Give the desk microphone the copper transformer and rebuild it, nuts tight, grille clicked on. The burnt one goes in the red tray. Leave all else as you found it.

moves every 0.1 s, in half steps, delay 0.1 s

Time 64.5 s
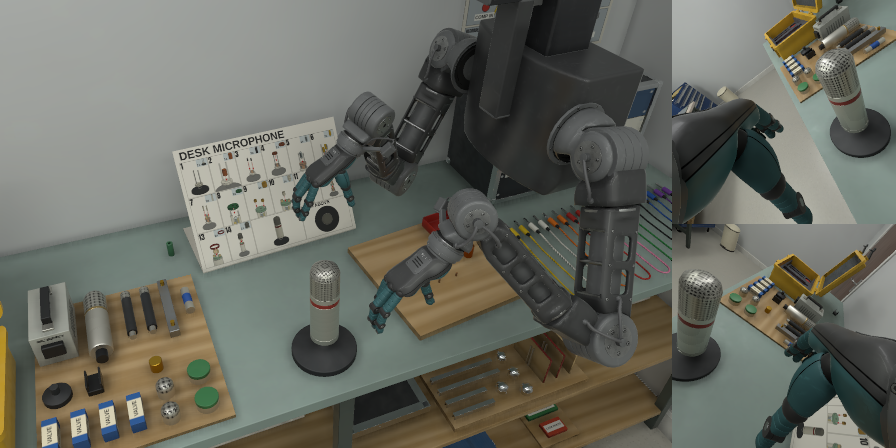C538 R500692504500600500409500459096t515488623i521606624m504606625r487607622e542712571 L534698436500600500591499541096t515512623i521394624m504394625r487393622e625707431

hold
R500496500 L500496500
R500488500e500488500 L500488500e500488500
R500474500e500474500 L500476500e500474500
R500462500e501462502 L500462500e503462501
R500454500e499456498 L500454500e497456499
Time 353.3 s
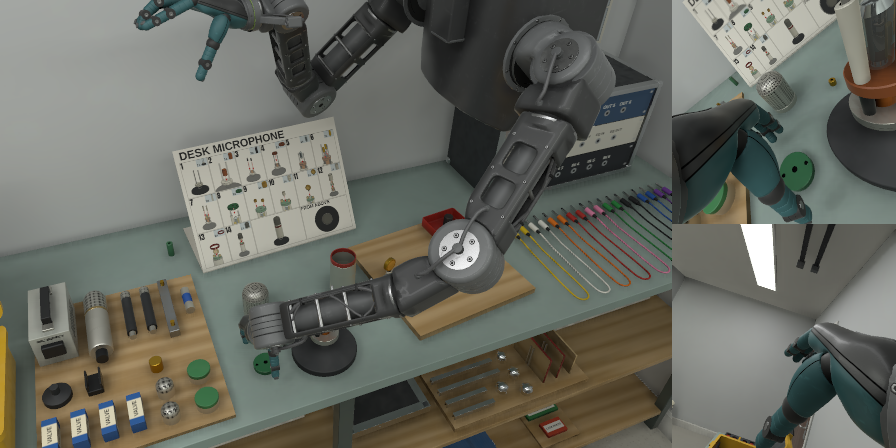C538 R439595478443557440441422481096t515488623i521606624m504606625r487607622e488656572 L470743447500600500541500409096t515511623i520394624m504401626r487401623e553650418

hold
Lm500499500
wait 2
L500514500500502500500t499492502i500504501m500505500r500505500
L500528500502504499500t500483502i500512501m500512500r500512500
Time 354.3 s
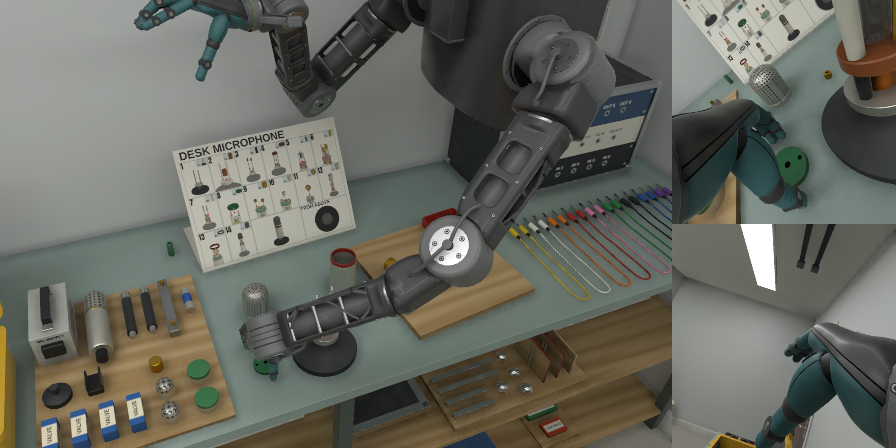C538 R439595478443557440441422481096t515488623i521606624m504606625r487607622e488656572 L470748446500600501539501408074t515496625i521408625m504407625r488406622e550652424

Lt500493500i500501500m501500500r500503500
Lt500490500i500503500m500501500
Li500503500
Lt500489499i500506500m500503500r500506500
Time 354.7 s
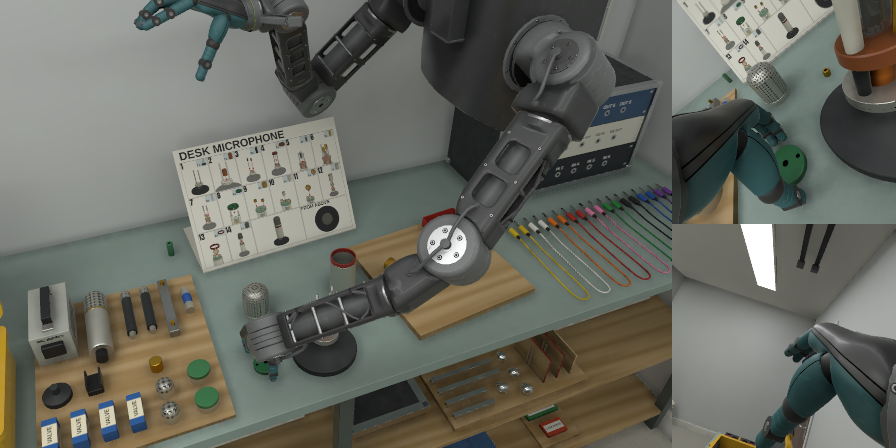C538 R439595478443557440441422481096t515488623i521606624m504606625r487607622e488656572 L470749446500600500539500408066t515492625i521411625m504410625r488410622e550652424

Lt500487499i500508500m500506500r500507500
Lt500487499i500508500m500507500r500507500
Lt500489499i500508500m500507500r500506500
Lt501490498i500509499m500506499r500506500
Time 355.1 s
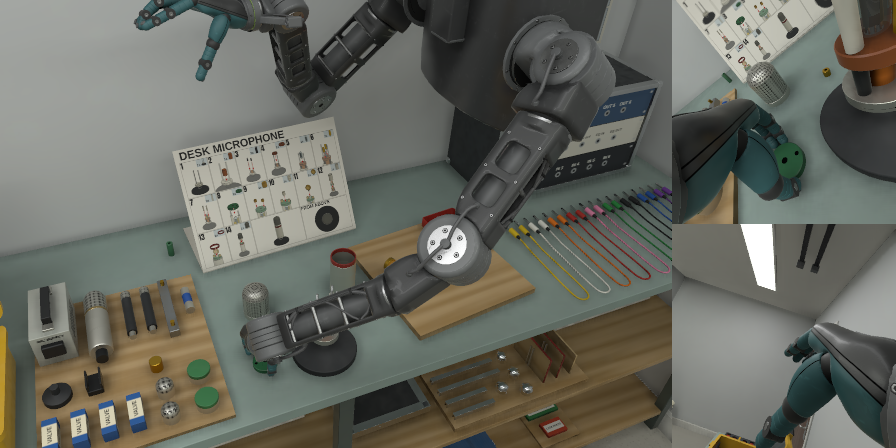C538 R439595478443557440441422481096t515488623i521606624m504606625r487607622e488656572 L470749446500600500539500408049t515481624i521418625m504415625r488417622e550652424

Lt501489498i500510499m500506499r500506500
Lt501488498i500510499
hold
Lm500504500
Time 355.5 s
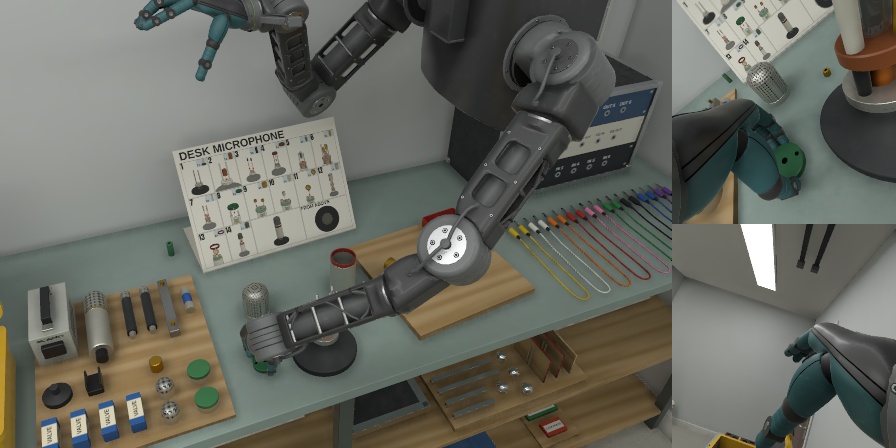C538 R439595478443557440441422481096t515488623i521606624m504606625r487607622e488656572 L470749446500600500539500408046t515480624i521420625m504419625r488424622e550652424

hold
hold
L500482500e504488481
L502460499
L503428497500496500500
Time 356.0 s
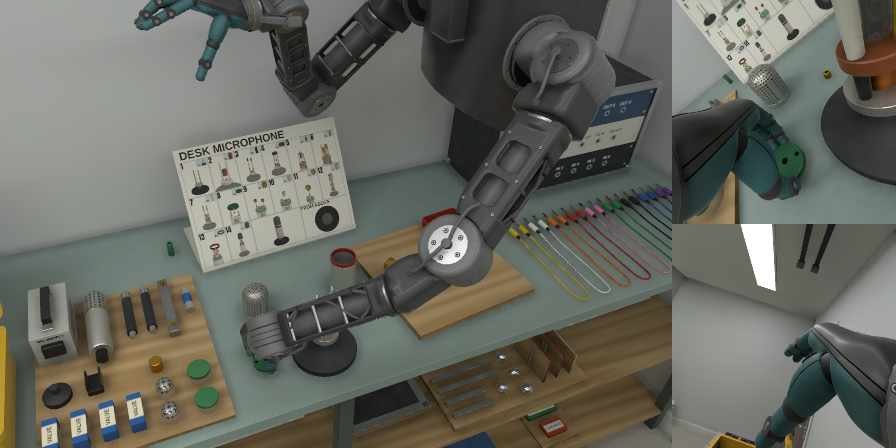C538 R439595478443557440441422481096t515488623i521606624m504606625r487607622e488656572 L470747447500600500539500408046t515481624i521420625m504419625r488424622e550651423

L506406500500490500500
L512390504500486500500
L522386507499486498500e546448424
L530386510499486498500e544444432
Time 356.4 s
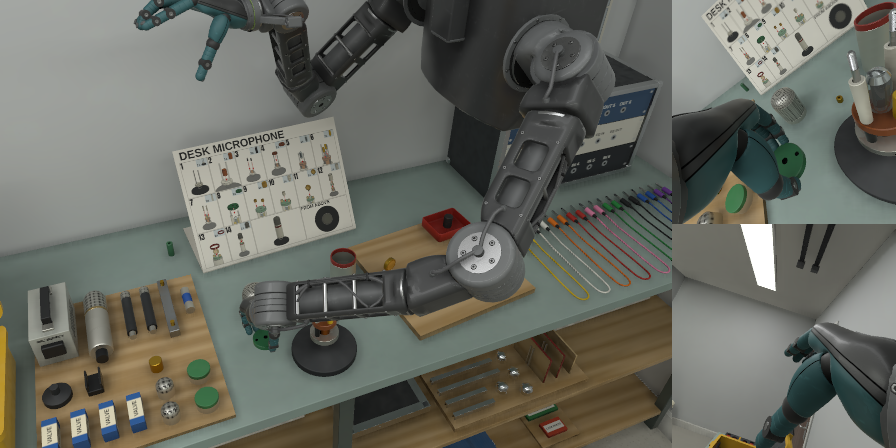C538 R439595478443557440441422481096t515488623i521606624m504606625r487607622e488656572 L471728447500600500546500411046t515481624i521420625m504419625r488424622e558644409

L535388512502484499500e547444439
L544394515502484499500
L554398518502484499500
L564406522499486498500
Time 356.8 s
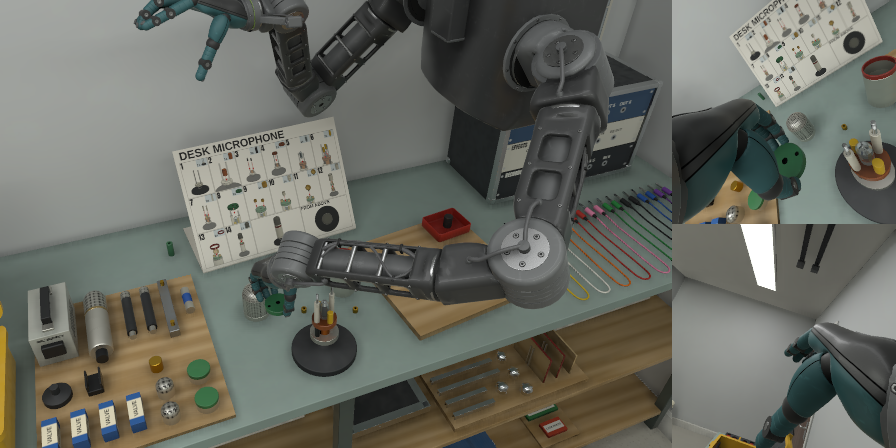C538 R439595478443557440441422481096t515488623i521606624m504606625r487607622e488656572 L479705449500600500555500417046t515481624i521420625m504419625r488424622e568633396

L574420525501486497500
L577450526502488499500
L571482524502488499500t502487498i499509499
L555522520500490500500
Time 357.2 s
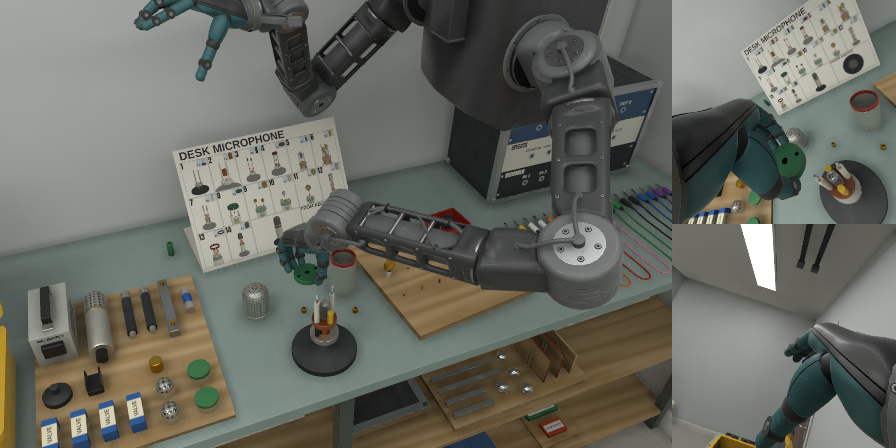C538 R439595478443557440441422481096t515488623i521606624m504606625r487607622e488656572 L493691454500600500563500422046t515481624i521420625m504419625r488424622e580625389

L533548513500492500500
L515550505
L505536502
L499518498
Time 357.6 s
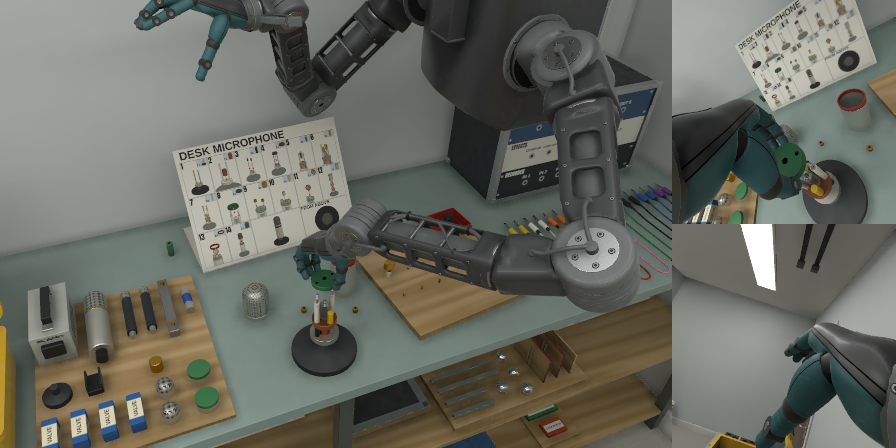C538 R439595478443557440441422481096t515488623i521606624m504606625r487607622e488656572 L499699456500600500567500425046t516481624i521420625m504419625r488424622e586627389

L500506500
hold
hold
L500502500
L500504500
